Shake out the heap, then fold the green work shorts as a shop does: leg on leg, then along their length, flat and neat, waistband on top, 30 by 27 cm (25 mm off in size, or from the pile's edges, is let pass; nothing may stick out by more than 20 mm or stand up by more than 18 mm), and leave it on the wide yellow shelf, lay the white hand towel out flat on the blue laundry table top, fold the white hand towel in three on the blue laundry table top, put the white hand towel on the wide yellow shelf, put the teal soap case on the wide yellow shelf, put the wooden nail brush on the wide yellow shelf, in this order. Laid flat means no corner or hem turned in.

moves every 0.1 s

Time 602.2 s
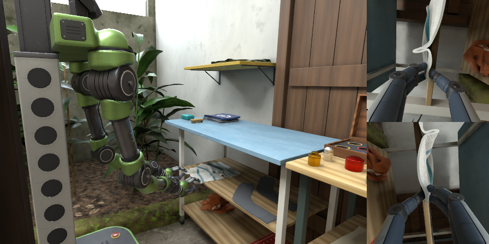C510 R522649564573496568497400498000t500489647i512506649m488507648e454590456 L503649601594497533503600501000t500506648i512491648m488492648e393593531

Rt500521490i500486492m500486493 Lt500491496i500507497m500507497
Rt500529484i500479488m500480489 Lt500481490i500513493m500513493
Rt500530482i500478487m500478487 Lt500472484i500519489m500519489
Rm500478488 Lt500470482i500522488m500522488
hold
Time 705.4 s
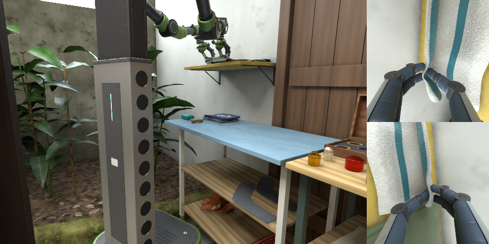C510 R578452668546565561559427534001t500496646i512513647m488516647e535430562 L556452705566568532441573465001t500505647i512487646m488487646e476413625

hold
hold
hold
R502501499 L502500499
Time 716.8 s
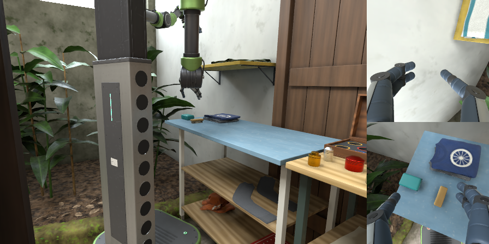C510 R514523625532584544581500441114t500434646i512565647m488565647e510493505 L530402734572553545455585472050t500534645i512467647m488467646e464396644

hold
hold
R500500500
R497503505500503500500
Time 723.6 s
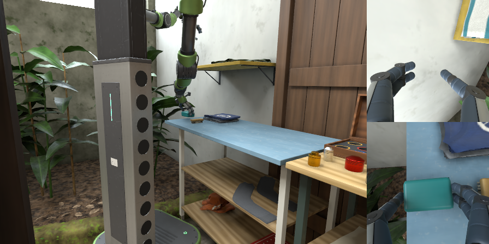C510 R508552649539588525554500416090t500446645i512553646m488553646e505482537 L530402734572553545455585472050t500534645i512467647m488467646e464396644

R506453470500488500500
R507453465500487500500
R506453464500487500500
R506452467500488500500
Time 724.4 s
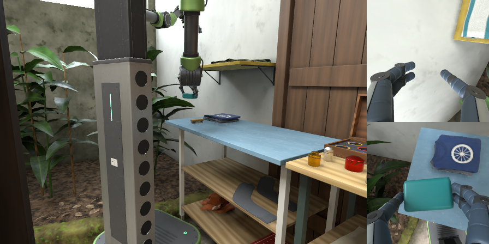C510 R512517630531588536574501433090t500446645i512553646m488553646e510491515 L530402734572553545455585472050t500534645i512467647m488467646e464396644

R504443485499495500500
R504443487500495500500
R504443488500496499500
R504442488500496499500
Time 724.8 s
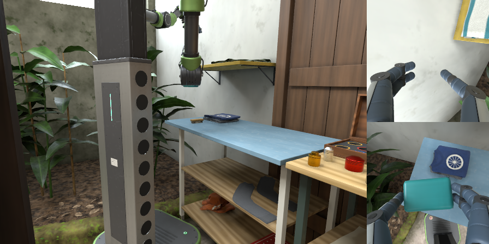C510 R513499627529588537578501437090t500446645i512553646m488553646e510490518 L530402734572553545455585472050t500534645i512467647m488467646e464396644

R503442489499496500500
R503442489499495500500
R503442491500494500500
R502442492500494500500
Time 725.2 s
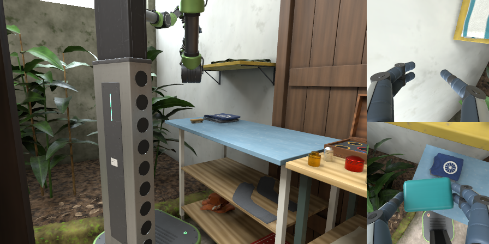C510 R514479623527588539582500442090t500446645i512553646m488553646e511487527 L530402734572553545455585472050t500534645i512467647m488467646e464396644

R502442496
R503442500
R505443507
R508446515500501500500
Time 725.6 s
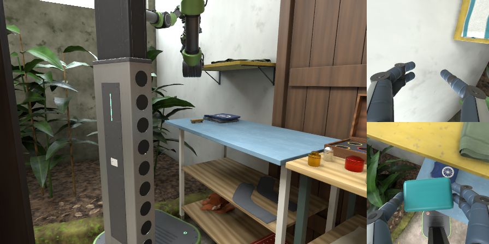C510 R515457624525588539584500445090t500446645i512553646m488553646e513480541 L530402734572553545455585472050t500534645i512467647m488467646e464396644

R512453525500503500500
R514461534500504500500
R515476543500508500500
R513488549500512500500
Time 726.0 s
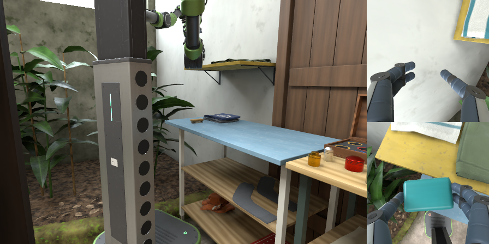C510 R520445637528589537580500440090t500446645i512553646m488553646e515468557 L530402734572553545455585472050t500534645i512467647m488467646e464396644

R511497553501514500500
R509500555501513500500
R508501555501512499500
R507502555501512499500
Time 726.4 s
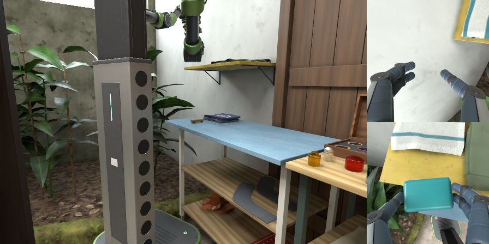C510 R523445657534589531569500428090t500446645i512553646m488553646e514459565 L530402734572553545455585472050t500534645i512467647m488467646e464396644

R507503556501513499500
R506505555501514500500
R505512549502514500500
R503521540502513500500
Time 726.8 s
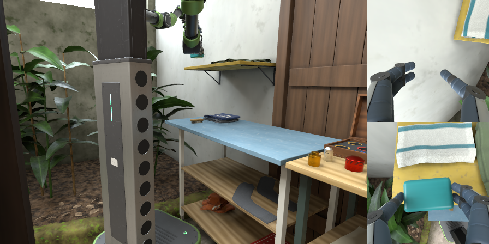C510 R526447676538589525556500417090t500446645i512553646m488553646e512446574 L530402734572553545455585472050t500534645i512467647m488467646e464396644

R502527526502509499500
R501527514501506499500
R500519504
R500510500501501500500
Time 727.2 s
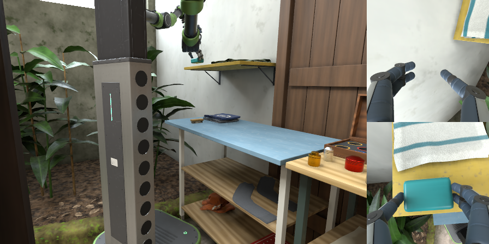C510 R526456682541588523550499413090t500446645i512553646m488553646e511444575 L530402734572553545455585472050t500534645i512467647m488467646e464396643

R500502498
hold
hold
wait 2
R500498497
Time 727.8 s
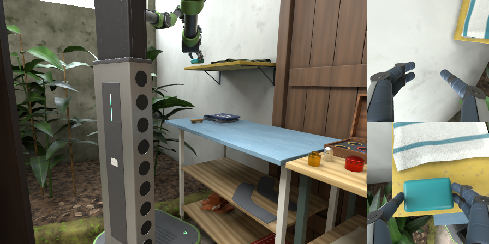C510 R526456682541588523550500413090t500446645i512553646m488553646e511444575 L530402734572553545455585472050t500534645i512467647m488467646e464396644

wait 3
R500499498
R501501499
R501503499
R502504499
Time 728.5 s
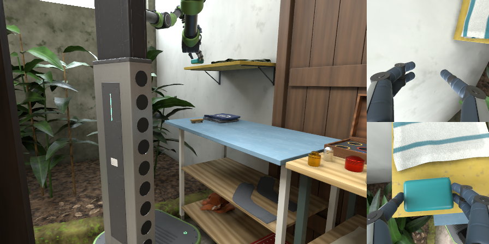C510 R526457682541588523550500413090t500446645i512553646m488553646e511445575 L530402734572553545455585472050t500534645i512467647m488467646e464396643

R502505499
R502506499
R501506498
R500506498
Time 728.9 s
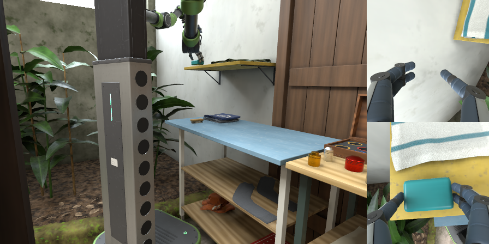C510 R527459682541588523550500413090t500446645i512553646m488553646e511445574 L530402734572553545455585472050t500534645i512467647m488467646e464396643

R500505498
R500505498
R500505498
R500506498
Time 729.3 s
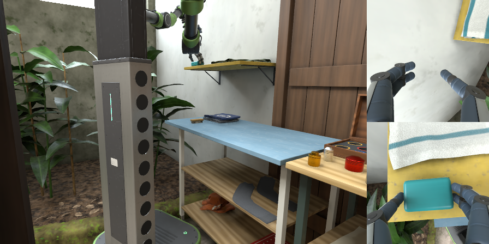C510 R527462682541588523550500413090t500446645i512553646m488553646e511446574 L530402734572553545455585472050t500534645i512467647m488467646e464396643

R500505498
R500505497
R500498498
hold
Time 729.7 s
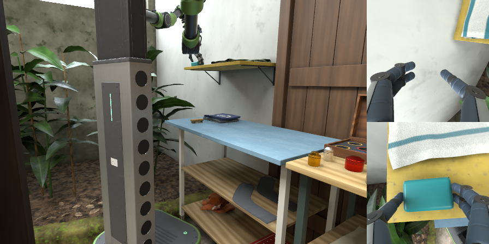C510 R527462682541588524550500413090t500446645i512553646m488553646e511447574 L530402734572553545455585472050t500534645i512467647m488467646e464396643

hold
hold
hold
hold
R501499497t500505501i500497501m500497501
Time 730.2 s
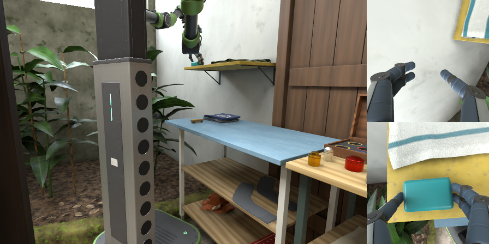C510 R526462682541588523550500413090t500446645i512553646m488553646e511446574 L530402734572553545455585472050t500534645i512467647m488467646e464396644

Rt500501500i500500501m500500501
Rt500498500i500501500m500501500
Rt500497500i500502500m500502500
Rt500496500i500503500m500503500
Rt500493500i500507500m500507500
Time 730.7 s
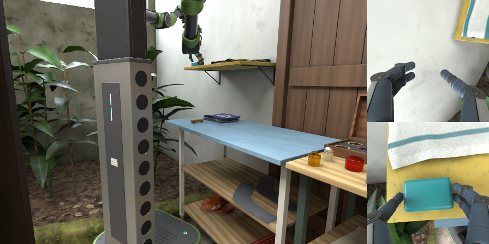C510 R527462682541588523550500413096t500443645i512556647m488556647e511447574 L530402734572553545455585472050t500534645i512467647m488467646e464396643

Rt500492500i500509500m500509500
Ri500507500m500507500
hold
Ri500501500m500501500
R500499498
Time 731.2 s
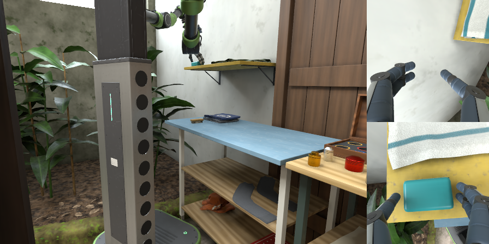C510 R527462682541588523550500413112t500435645i512564647m488564647e511447574 L530402734572553545455585472050t500534645i512467647m488467646e464396643

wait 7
R499488498500499500500
R498476497
R495460491500498500500
R493453482500496500500
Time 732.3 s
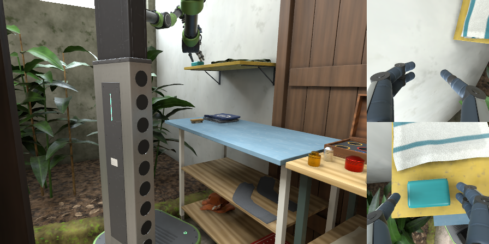C510 R526455682540588524551500414112t500435645i512564647m488564647e511444575 L530402734572553545455585472050t500534645i512467647m488467646e464396643

R491457467499493500500
R491468453499491501500
R492482442499491501500
R493491437499491502500
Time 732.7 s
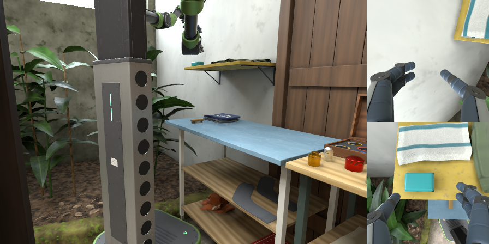C510 R523443668537589528559500419112t500435645i512564647m488564647e511449572 L530402734572553545455585472050t500534645i512467647m488467646e464396643

R494496436498492502500
R494498437498493501500
R495499446498495501500
R496500458498496501500
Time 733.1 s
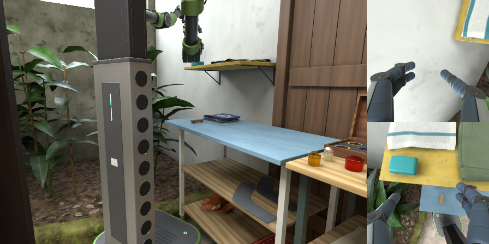C510 R520442647534589530566501425112t500435645i512564647m488564647e512460564 L531402734572553545455585472050t500534645i512467647m488467646e464396644

R498501475
R499501488
hold
hold
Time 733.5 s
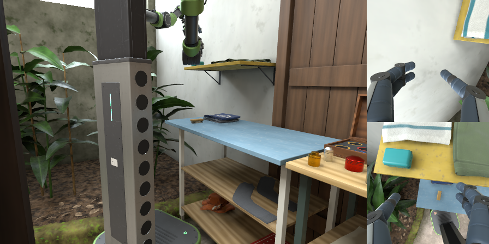C510 R520442641532590530567500426112t500435645i512564647m488564647e512463562 L530402734572553545455585472050t500534645i512467647m488467646e464396644

R500499498
R500499496t500505501i500496500m500496500
R497500488t500513501i500488500m500488500
R494503478500501501500t500513500
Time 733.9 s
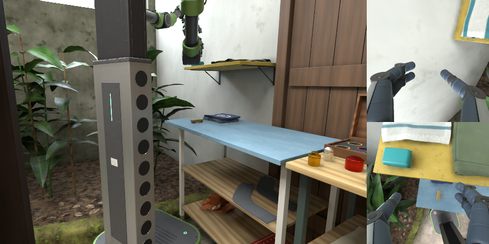C510 R519442641532590529567500426104t500439646i512560647m488560647e512463562 L530402734572553545455585472050t500534645i512467647m488467646e464396644

R490510465499502501500t500511500i500488500m500488500
R489520457498504502500t500511500i500488500m500488500
R491532457497505503500t500512500i500488500m500488500
R495542463497506504500t500501500i500499500m500499500
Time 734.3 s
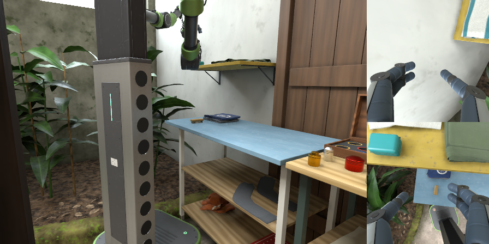C510 R516449628531591527564500424075t500454646i512545647m488545647e510471554 L530402734572553545455585472050t500534645i512467647m488467646e464396644

R499550472497505503500t500504500i500497500m500497500
R501555479497505503500t500503500i500497500m500497500
R502557484497504503500t500503500i500498500m500498500
R502558487498504503500t500506500i500495500m500495500
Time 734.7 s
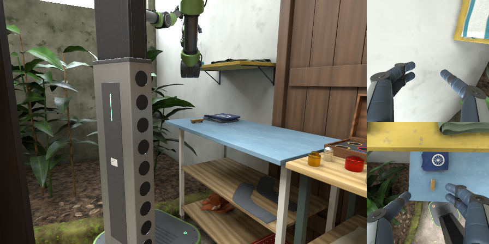C510 R516467620529593522560500420068t500458646i512542647m488542647e510482538 L530402734572553545455585472050t500534645i512467647m488467646e464396644

R503558489498504503500t500502500i500497500m500497500
R503558491498504503500t500503500i500498500m500498500
R504558493498504503500t500506499i500495500m500495500
R504559494499504502500t500500499i500499500m500499500
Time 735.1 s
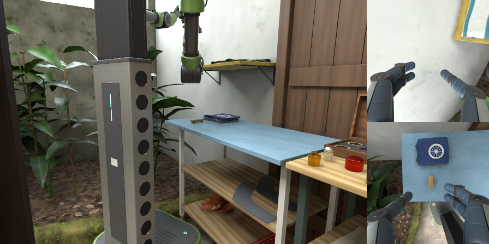C510 R516485617527595518556500417063t500460646i512540647m488540647e511488524 L530402734572553545455585472050t500534645i512467647m488467646e464396644

R504559495499504502500t500499500
R504559495499503502500
R504558496499503503500
R504558496499503502500
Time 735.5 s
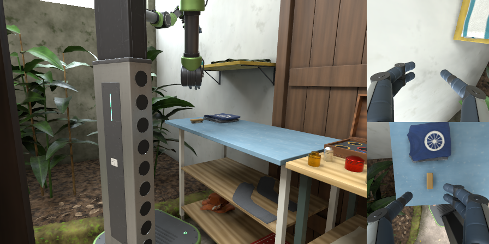C510 R518509616525596515552500415061t500460646i512539647m488539647e511492513 L530402734572553545455585472050t500534645i512467647m488467646e464396644

R505558497499503502500
R505559497500503502500
R505559498500502502500
R504557498500502502500
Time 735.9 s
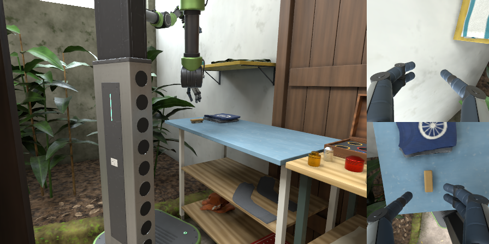C510 R519530615523597512549500413062t500460646i512539647m488539647e511493508 L530402734572553545455585472050t500534645i512467647m488467646e464396644

R503548498500502502500
R503537498
R502521498500501500500
hold
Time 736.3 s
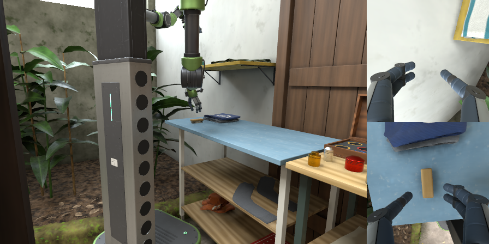C510 R521545615521597511547500412062t500460646i512539647m488539647e511493506 L530402734572553545455585472050t500534645i512467647m488467646e464396644

R500501499500500500500
hold
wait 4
R499499500
hold
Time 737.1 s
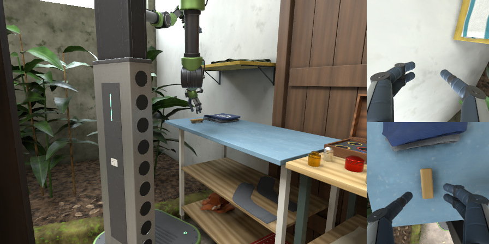C510 R521545615521597511547500412062t500460646i512539647m488539647e511493506 L530402734572553545455585472050t500534645i512467647m488467646e464396644

hold
hold
R502504499
R503509500
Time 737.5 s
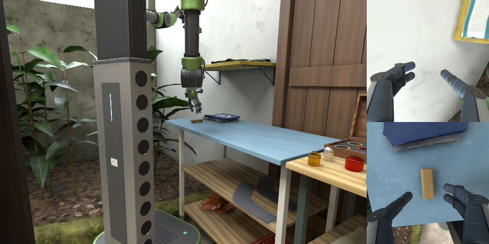C510 R521546615521597511547500412062t500460646i512539647m488539647e511493507 L530402734572553545455585472050t500534645i512467647m488467646e464396644

R504516501
R505521502
R506525502500501500500
R507525503
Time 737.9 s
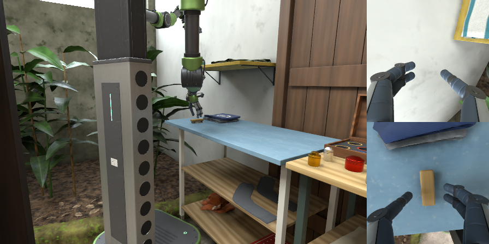C510 R522553616521597511547500412062t500460646i512539647m488539647e512493508 L530402734572553545455585472050t500534645i512467647m488467646e464396644

R506521502
R504515501
R502509500501500500500
hold
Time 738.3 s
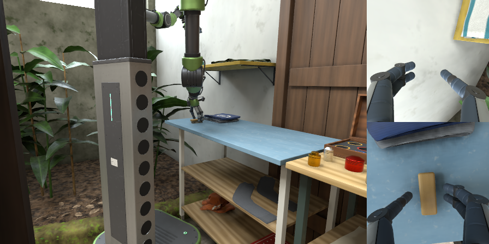C510 R524559617522597511546500411062t500460646i512539647m488539647e512492510 L530402734572553545455585472050t500534645i512467647m488467646e464396644

hold
hold
Rt500504500i500496500m500496500
Rt500505500i500495500m500495500
Rt500505500i500495500m500495500
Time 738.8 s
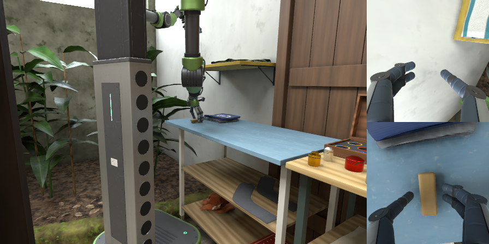C510 R524559617522597511546500411055t500463646i512536647m488536647e512492510 L530402734572553545455585472050t500534645i512467647m488467646e464396644

Rt500505500i500495500m500495500
Rt500505500i500495500m500495500
Rt500505500i500495500m500495500
Rt500505500i500495500m500495500
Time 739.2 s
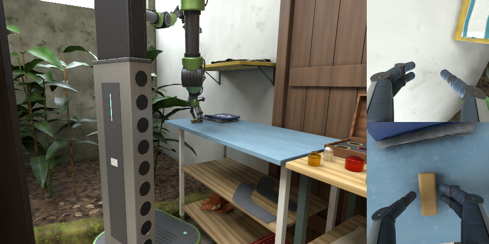C510 R524559617522597511546500411045t500469646i512531647m488531647e512492510 L530402734572553545455585472050t500534645i512467647m488467646e464396644

Rt500505500i500495500m500495500
Rt500506500i500495500m500494500
Rt500506500i500495500m500494500
Rt500506500i500495500m500495500
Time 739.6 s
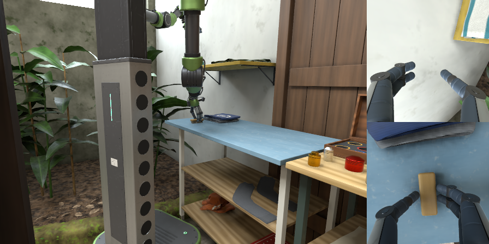C510 R524559617522597511546500411033t500475646i512525647m488525647e512492510 L530402734572553545455585472050t500534645i512467647m488467646e464396644

Rt500506500i500495500m500494500
Rt500502499i500499499m500498499
Rt500505498i500497499m500496499
Rt500508497i500494498m500494498
Rt500510497i500493498m500492498
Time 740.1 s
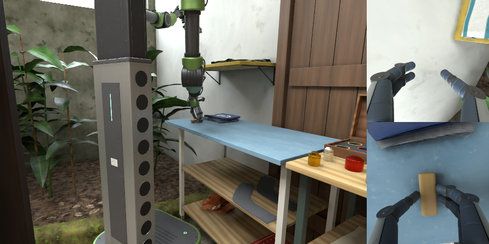C510 R524559617522597511546500411030t500477645i512524647m488524647e512492510 L530402734572553545455585472050t500534645i512467647m488467646e464396644

Rt500509497
Ri500492498
hold
hold
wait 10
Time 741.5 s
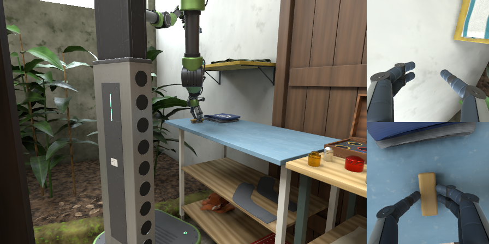C510 R524559617522597511546500411029t500477645i512524647m488524647e512492510 L530402734572553545455585472050t500534645i512467647m488467646e464396644

R500489498
R499478497
R497462497500498500500
R495451497500497499500
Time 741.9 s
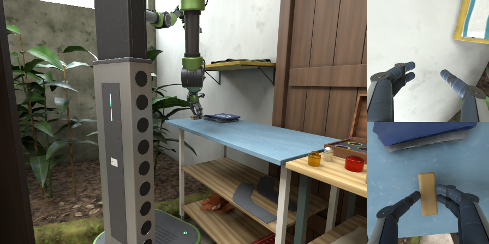C510 R523551617521597512547500412029t500477645i512524647m488524647e512493508 L530402734572553545455585472050t500534645i512467647m488467646e464396644

R495443497501497499500
R495441496501497499500
R495441497501498499500
R495442497500498499500
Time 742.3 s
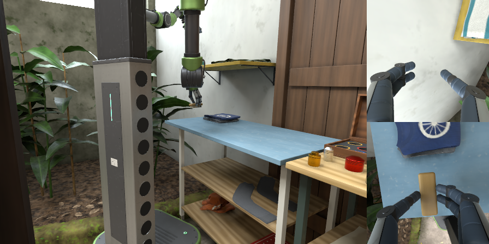C510 R521530616522596514550501414029t500477645i512524647m488524647e512493508 L530402734572553545455585472050t500534645i512467647m488467646e464396644

R495442497500498499500
R494442497500498499500
R494441498501498499500
R494441498501498499500
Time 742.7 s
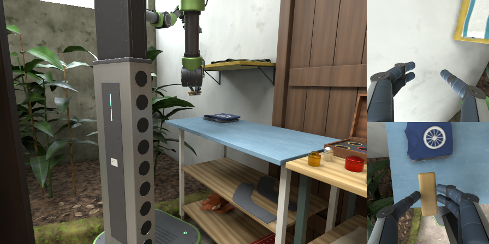C510 R519510616523596515553501415029t500477645i512524647m488524647e511492512 L530402734572553545455585472050t500534645i512467647m488467646e464396644

R495441498500498499500
R495442498500498499500
R495442498500498499500
R495441498501498499500
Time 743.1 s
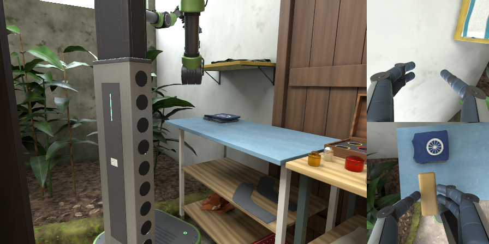C510 R518490615524596516555500416029t500477645i512524647m488524647e511489521 L530402734572553545455585472050t500534645i512467647m488467646e464396644

R495441499501497499500
R496441500501497498500
R497442502
R498442504501499498500
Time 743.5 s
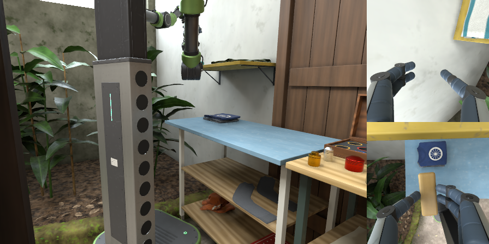C510 R516469616525595518557500418029t500477645i512524647m488524647e511484535 L530402734572553545455585472050t500534645i512467647m488467646e464396644

R500442508502500497500t500507498m500491497
R502444512502500497500
R506452522502501497500
R512462531
